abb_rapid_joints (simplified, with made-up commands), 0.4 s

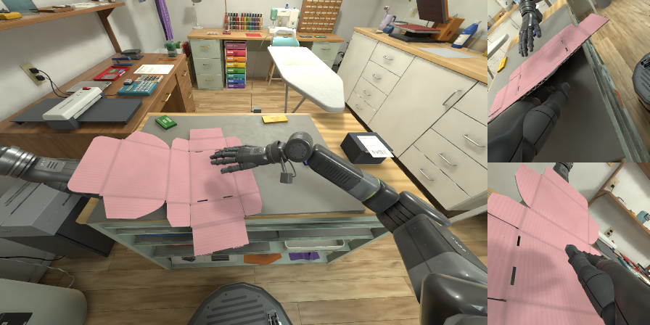R joints 58 43 -51 108 84 -52 -23, 497 -60 28, 12 32 -94, 33 88 34, 28, tips 59 102 75, 26 141 101, 4 150 105, -17 141 101, -39 120 89. L joints 79 74 -66 92 118 -80 -68, 453 362 57, 0 0 -100, -13 99 0, 30, tips 55 -104 74, 27 -143 97, 5 -154 102, -18 -145 97, -39 -121 88. Torso joints 186. Base. Head -9 39. Camera 156 -12 467, 66 -12 -74, -16 -99 3
T_ROB_R: MoveAbsJ [58.4,43.2,-51.2,107.6,84.1,-51.6,-22.7], v10, fine, tool0;
T_ROB_R: g_MoveTo 28.4;
T_ROB_R: Set_thumb [59.1,102.2,75.0];
T_ROB_R: Set_index [26.1,140.8,100.5];
T_ROB_R: Set_middle [4.0,150.3,104.5];
T_ROB_R: Set_ring [-16.9,141.4,101.0];
T_ROB_R: Set_little [-38.9,120.3,88.7];
T_ROB_L: MoveAbsJ [79.3,74.2,-66.3,92.3,118.5,-79.8,-67.8], v10, fine, tool0;
T_ROB_L: g_MoveTo 29.8;
T_ROB_L: Set_thumb [55.2,-103.7,74.1];
T_ROB_L: Set_index [26.8,-143.3,96.8];
T_ROB_L: Set_middle [4.6,-153.7,101.7];
T_ROB_L: Set_ring [-17.6,-145.1,97.3];
T_ROB_L: Set_little [-39.4,-120.9,87.9];
Set_torso [186.4];
Set_base [0.0,0.0,0.0];
Set_head [-9.1,38.8];

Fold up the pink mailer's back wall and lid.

T_ROB_R: MoveAbsJ [61.6,41.3,-51.9,101.7,91.1,-58.6,-33.1], v60, fine, tool0;
T_ROB_R: g_MoveTo 28.1;
T_ROB_R: Set_thumb [55.2,104.2,73.9];
T_ROB_R: Set_index [27.0,143.0,97.4];
T_ROB_R: Set_middle [4.1,153.0,101.6];
T_ROB_R: Set_ring [-17.3,144.7,96.9];
T_ROB_R: Set_little [-40.1,122.1,86.3];
T_ROB_L: MoveAbsJ [79.3,74.1,-66.3,92.2,118.4,-79.8,-67.8], v10, fine, tool0;
T_ROB_L: g_MoveTo 29.9;
T_ROB_L: Set_thumb [55.0,-103.8,74.2];
T_ROB_L: Set_index [27.1,-144.0,96.1];
T_ROB_L: Set_middle [4.4,-153.9,100.9];
T_ROB_L: Set_ring [-17.6,-144.3,97.7];
T_ROB_L: Set_little [-40.0,-123.0,85.0];
